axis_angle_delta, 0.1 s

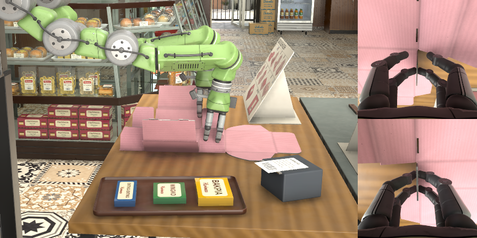R 648 -123 52, -15 0 -99, 1 100 0, 0, tips 18 -6 146, 18 6 145, -18 6 145, -18 -6 145. L 622 122 67, 0 -1 -100, 1 100 -1, 37, tips 18 26 146, 18 -26 147, -18 -7 141, -18 6 141. Base. Camera 651 -1790 571, -6 96 -27, 100 6 0

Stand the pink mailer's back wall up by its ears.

right position: -0.2 0.0 0.2; rotation: 0.00 -1.00 0.00 3.4; thumb: 0.0 3.3 -2.4; index: 0.0 -4.5 -3.7; middle: 0.0 -4.5 -3.7; ring: 0.0 4.3 -3.7
left position: -0.4 0.0 0.2; gripper: 3.7; thumb: 0.0 0.1 0.0; index: 0.0 -0.1 0.0; middle: 0.0 1.6 -0.9; ring: 0.0 -1.6 -0.9
base: 0.0 0.0 0.0
